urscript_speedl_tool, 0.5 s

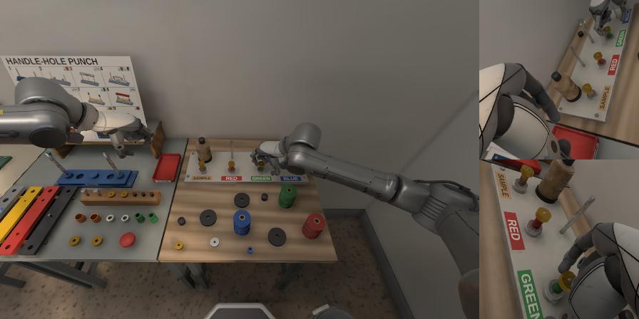R 94 586 481, 0 100 0, -73 0 68, 36, tips 13 14 127, 19 86 128, 7 47 80, -11 43 71. L -298 424 416, 0 100 0, -71 0 -71, 12, tips 16 -31 122, 18 -71 123, 7 -47 80, -11 -43 71. Base. Head 0 48. Camera 648, 0 74 67, 100 0 0

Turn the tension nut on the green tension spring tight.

speedl(in_tool([-0.006, 0.037, 0.005, 0.00, -0.01, -0.53]), a=5) # right
rq_move(196) # right
set_thumb([0.001, 0.010, -0.002]) # right
set_index([0.001, -0.011, -0.003]) # right
set_middle([0.000, 0.000, -0.006]) # right
set_ring([0.000, -0.001, -0.002]) # right
speedl(in_tool([0.000, -0.001, 0.000, 0.00, 0.00, 0.00]), a=5) # left
rq_move(224) # left
set_thumb([0.000, 0.000, 0.000]) # left
set_index([0.000, 0.000, 0.000]) # left
set_middle([0.000, 0.000, 0.000]) # left
set_ring([0.000, 0.000, 0.000]) # left
set_base([0.001, 0.000, 0.000])
set_head([0.00, 0.00])
